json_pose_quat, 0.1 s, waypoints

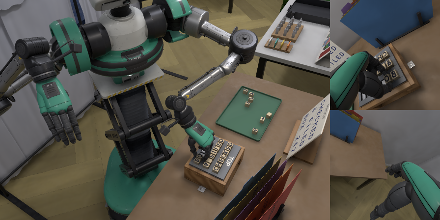R 351 -302 366, 1 0 -100, 100 0 1, 96, tips 15 -12 123, 21 106 124, 4 106 125, -13 107 122, -28 104 102. L 464 64 100, 1 0 -100, -87 -49 -1, 10, tips 15 -29 124, 15 -62 125, 7 -45 63, -10 -43 56, -22 -42 51. Base. Camera 983 -316 954, -64 31 -70, 48 88 -5
{"right": {"position": [0.351, -0.302, 0.366], "rotation": [0.002, 0.708, 0.706, 0.001], "gripper": 0.096, "thumb": [0.015, -0.012, 0.123], "index": [0.021, 0.106, 0.124], "middle": [0.004, 0.106, 0.125], "ring": [-0.013, 0.107, 0.122], "little": [-0.028, 0.104, 0.102]}, "left": {"position": [0.464, 0.064, 0.100], "rotation": [0.002, -0.862, 0.506, -0.002], "gripper": 0.010, "thumb": [0.015, -0.029, 0.124], "index": [0.015, -0.062, 0.125], "middle": [0.007, -0.045, 0.063], "ring": [-0.010, -0.043, 0.056], "little": [-0.022, -0.042, 0.051]}, "base": [0.000, 0.000, 0.000]}

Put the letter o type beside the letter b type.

{"right": {"position": [0.352, -0.301, 0.366], "rotation": [0.000, 0.707, 0.707, 0.000]}, "left": {"position": [0.464, 0.064, 0.108], "rotation": [0.000, -0.862, 0.506, -0.006], "gripper": 0.015, "thumb": [0.015, -0.026, 0.124], "index": [0.015, -0.068, 0.125], "middle": [0.006, -0.044, 0.064], "little": [-0.022, -0.042, 0.050]}}
